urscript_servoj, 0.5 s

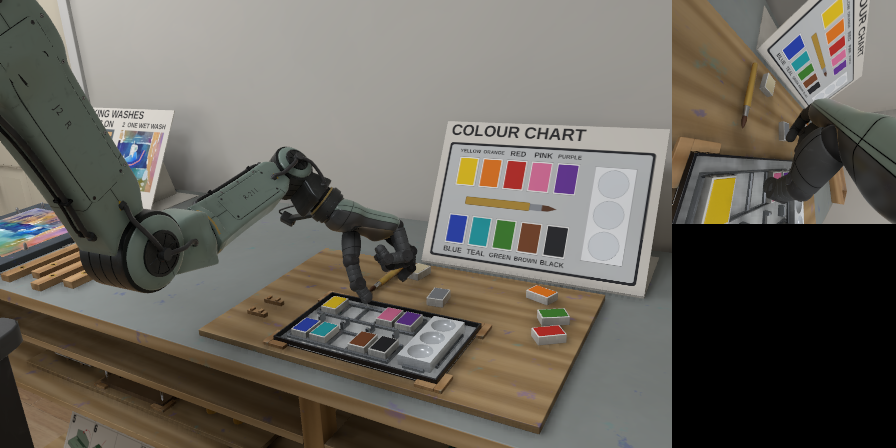R joints 17 17 80 -45 -79 25, 553 -311 875, -39 -34 -85, 62 -78 2, 41, tips 20 11 148, 22 89 132, 7 53 90, -13 48 80. Torso joints 738. Camera -428 -471 1348, 91 23 -33, 21 -97 -8
servoj([0.3024, 0.2929, 1.4018, -0.7778, -1.3766, 0.4416])
rq_move(164)
set_thumb([0.020, 0.011, 0.148])
set_index([0.022, 0.089, 0.132])
set_middle([0.007, 0.053, 0.090])
set_ring([-0.013, 0.048, 0.080])
set_torso([0.738])

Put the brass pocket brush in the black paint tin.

servoj([0.3099, 0.4103, 1.2534, -0.7082, -1.4610, 0.7959])
rq_move(223)
set_thumb([0.022, 0.033, 0.129])
set_index([0.024, 0.076, 0.131])
